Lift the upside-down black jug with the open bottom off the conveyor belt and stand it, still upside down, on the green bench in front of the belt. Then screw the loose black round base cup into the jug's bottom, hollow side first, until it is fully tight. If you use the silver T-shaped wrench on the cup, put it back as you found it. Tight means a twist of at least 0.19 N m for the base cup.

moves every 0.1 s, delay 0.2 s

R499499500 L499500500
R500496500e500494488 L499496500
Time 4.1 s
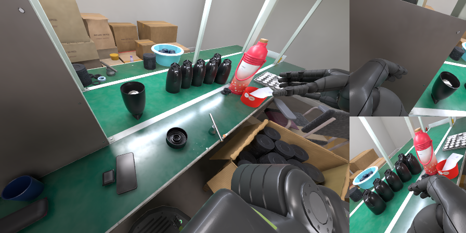C545 R576532320433548558564497577096t515488623i521606624m504606625r487607622l472604602e624577246 L432534281548561563579500439096t515512623i521394624m504394625r487393622l472396602e378554200

R500488499e501482477 L500487499e503493503
R501479498e503471477 L501477498501500500500e506487504
R500473498501500500500e506466484 L501473498e507484505
R499472500e507466490 L499473500e507482503
R498477502500500500500e507468492 L498478503499500500500e507485503
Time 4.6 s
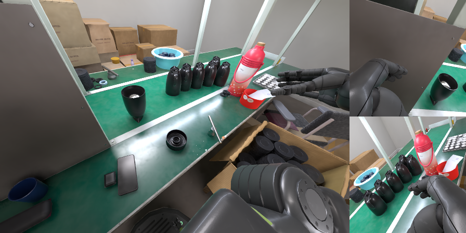C544 R574531323433547558564497577096t515488623i521606624m504606625r487607622l472604602e623574243 L430533283548560564580501440096t515512623i521394624m504394625r487393622l472396602e378557204

R497485503499500500500e505475493 L497487504e507490499
R497494503e503486495 L497496503e505498499
hold
R498500501
hold
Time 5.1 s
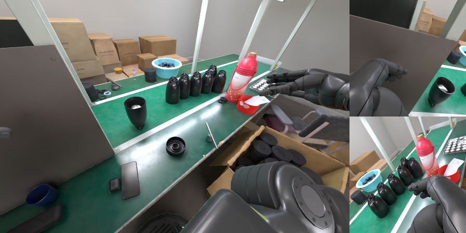C542 R570535327433548557564497577096t515488623i521606624m504606625r487607622l472604602e622573244 L426537288548561563580500440096t515512623i521394624m504394625r487393622l472396602e377563207

hold
hold
R499498501500500499500
R499496504
R497493509501501498500
R496490515502501497500
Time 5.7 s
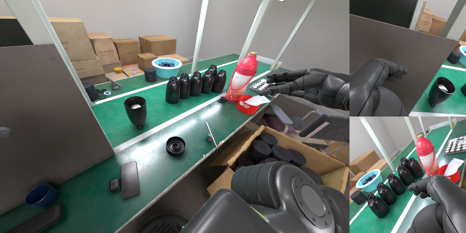C542 R570534327433548557564497577096t515488623i521606624m504606625r487607622l472604602e622572244 L426537288548561563580500440096t515512623i521394624m504394625r487393622l472396602e377562207

R493487521503501495500
R490484527504500495500
R485482532504500494500
R480481537505499494500
R473482542506499494500
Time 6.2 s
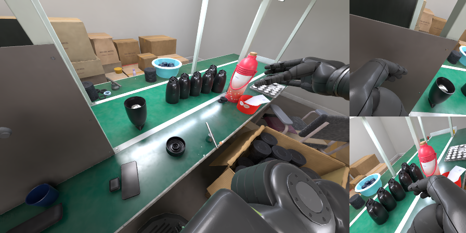C542 R568529336437549560564490576096t515488623i521606624m504606625r487607622l472604602e626561253 L426537288548561563580500440096t515512623i521394624m504394625r487393622l472396602e377562207

R466485546507497495500
R458489549506496495500
R451495552506494496500e490473563
R443503552506493498500e484478565
R438512550505492500500e479487565
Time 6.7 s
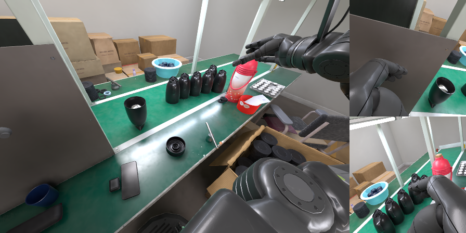C542 R554522357439550561559477577096t515488623i521606624m504606625r487607622l472604602e625545279 L426537288548561563580500440096t515512623i521394624m504394625r487393622l472396602e377562207

R433522547504491502500e475498566
R431532543503490503500e470507564
R431543537501490504500e467518559
R432551530499490506500
R435559523498490507500
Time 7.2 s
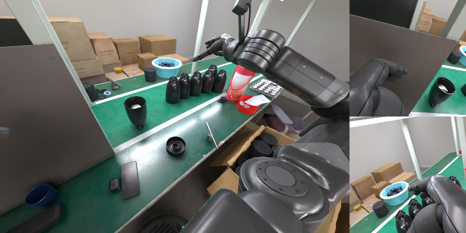C542 R523532380430546554547473584096t515488623i521606624m504606625r487607622l472604602e613545309 L426537288548561563580500440096t515512623i521394624m504394625r487393622l472396602e377562207

R440563515497491508500e466544536
R446566508496493508500e468548527
R452568501495494508500e469552519
R459565495495495508500e473551510
R465564490494496507500e477551503
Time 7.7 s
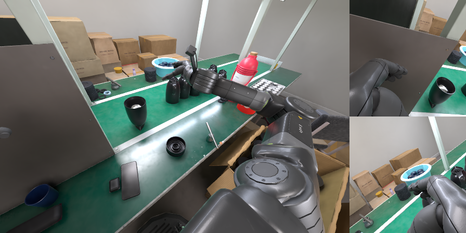C542 R495561388418539541537482591096t515488623i521606624m504606625r487607622l472604602e597566326 L426537288548561563580500440096t515512623i521394624m504394625r487393622l472396602e378562207

R471558487494497507500e480547497
R477551487494498506500e484541493
R482544486495498505500e487535491
R486536486496498504500
R490527488497499503500
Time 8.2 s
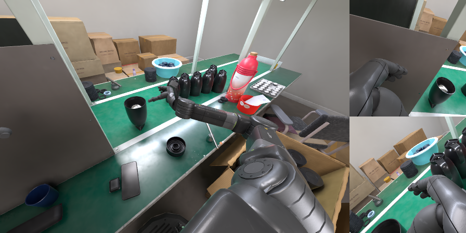C542 R479589384411533533533495594096t515488623i521606624m504606625r487607622l472604602e588587325 L426537288548561563580500440096t515512623i521394624m504394625r487393622l472396602e378562207

R493518492498500502500
R497510495
hold
hold
hold
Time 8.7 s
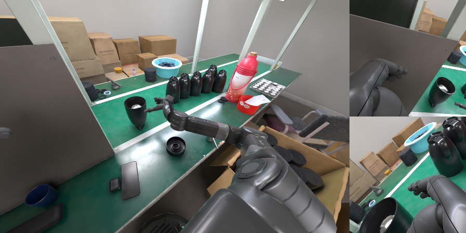C542 R476599380410531531532500595096t515488623i521606624m504606625r487607622l472604602e586594322 L426537288548561563580500440096t515512623i521394624m504394625r487393622l472396602e378562207

hold
hold
R500497499
hold
hold
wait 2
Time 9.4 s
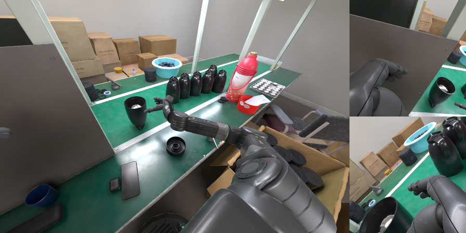C542 R476599379410531531532500595096t515488623i521606624m504606625r487607622l472604602e586594322 L426537288548561563580500440096t515512623i521394624m504394625r487393622l472396602e378562207

Rt500498500i500503499m500501500
Rt500491496i500511495m500507497r500504498l500501499
Rt500484491i500517490m500515491r500511494l499507495
Rt503480486i500520485m500517488r500515490l499511492
Rt499484487i500515488m500516487r500516489l498519484
Rt500491492i500510491m500510491r500510492l499514487
Rt497497496i500504495m500506494r500508493l499508492
Rt500499499i500501498m500503498r500505495l499504495
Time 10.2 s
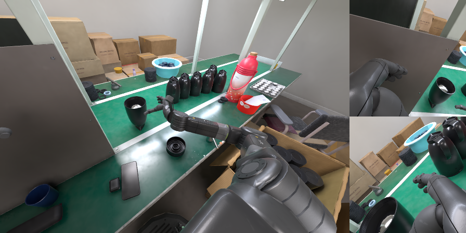C542 R476599379410531531532500595096t516466608i521628610m504626612r487624611l471618592e586594322 L426537288548561563580500440096t515512623i521394624m504394625r487393622l472396602e378562207

Rt500501501i500494504m500499502r500498502l500499501
R495503501500500502500t501504505i500494505m500495505
R488508503501499504500t500504505
R479514507502499508500t500505504i500497502m500498501
R472518509503500510500t500500499i500499500m500498501l500501499e467542484
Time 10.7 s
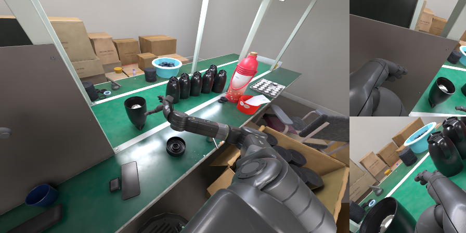C542 R475600380410530531532500595096t515466610i521625611m504627612r487626609l471620590e584596322 L426537288548561563580500440096t515512623i521394624m504394625r487393622l472396602e378562207

R467520510503500510500t500503501i500498502m500498501e459544482
R466518510503500508500t500510505i500494503m500495502e456540482
R468511510502500505500t500518509i500489505m500494502e458529486 L500499499
R472507509501501503500t500498499i500502498m500501500
R477503508
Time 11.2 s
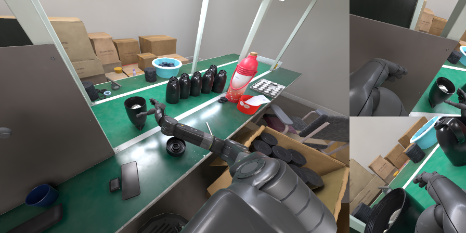C542 R461608385406516530531500595096t515474614i521619615m504622614r487625610l471620589e566614315 L426537288548561563580500440096t515512623i521394624m504394625r487393622l472396602e378562207

R482502506
R489500503
Ri500501500
Rt500499500
hold
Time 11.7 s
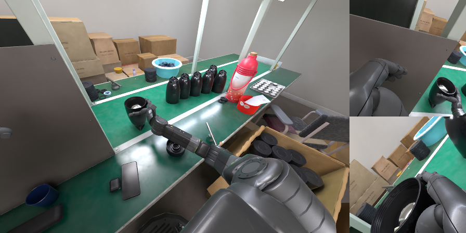C542 R451610388406514531532500595096t515470612i521623612m504624614r487625610l471621589e557617314 L426537288548561563580500440096t515512623i521394624m504394625r487393622l472396602e378562207

hold
Rt500504502i500495503m500496503r500495504l501496504
Rt500505503i500495504m500495504l501495505
Ri500495504m500495504r500494504l501495505
Ri500498502m500495504r500494504l500495504
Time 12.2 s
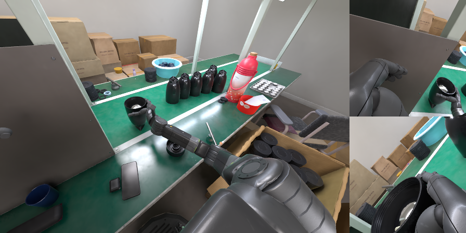C542 R451610388406514531532500595096t515471613i521621614m504622615r487622612l471619591e557617314 L426537288548561563580500440096t515512623i521394624m504394625r487393622l472396602e378562207

Ri500501499m500495504r500494504l500495504
Rt500501501m500495504r500495503l500495504
Rt500503502m500499500r500499500l500495504
Rt500504502r500501499l500495504
Rt500505503l500496503
